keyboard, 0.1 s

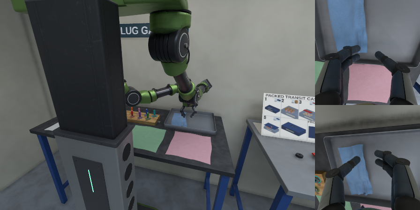R 287 487 1168, -8 97 25, 96 14 -24, 33, tips 0 -26 146, 12 24 147, -12 25 147. L 232 486 986, 4 99 17, 96 0 -28, 34, tips 0 26 145, 12 -25 147, -12 -25 147. Base. Camera 577, 0 38 93, 100 -1 0

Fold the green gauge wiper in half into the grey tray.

-
